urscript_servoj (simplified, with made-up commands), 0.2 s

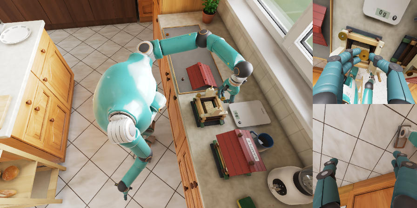R joints 34 1 143 67 164 53 -35, 2 -435 414, 0 0 -100, 0 100 0, 126, tips 0 -75 146, 12 74 147, -12 74 147. L joints 111 43 -70 80 -77 100 4, 509 68 1083, -2 0 -100, 53 -85 -1, 16, tips 0 17 145, 12 -17 147, -12 -16 147. Torso joints 465. Base. Camera 234 -480 1866, -9 49 -86, 98 18 0
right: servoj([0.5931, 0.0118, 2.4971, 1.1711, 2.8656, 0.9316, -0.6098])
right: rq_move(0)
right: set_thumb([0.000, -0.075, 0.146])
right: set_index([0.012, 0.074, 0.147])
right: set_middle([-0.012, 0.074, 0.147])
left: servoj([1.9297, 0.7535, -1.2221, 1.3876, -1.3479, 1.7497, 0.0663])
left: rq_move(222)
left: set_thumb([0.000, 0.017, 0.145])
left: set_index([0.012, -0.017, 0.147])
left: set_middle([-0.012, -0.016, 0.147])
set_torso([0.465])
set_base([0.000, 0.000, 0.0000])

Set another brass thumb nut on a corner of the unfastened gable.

right: servoj([0.5934, 0.0113, 2.4974, 1.1727, 2.8677, 0.9330, -0.6113])
left: servoj([1.9336, 0.6320, -1.2421, 1.2742, -1.3816, 1.7215, 0.0344])
left: rq_move(252)
left: set_thumb([0.000, 0.007, 0.141])
left: set_index([0.012, -0.008, 0.144])
left: set_middle([-0.012, -0.006, 0.143])
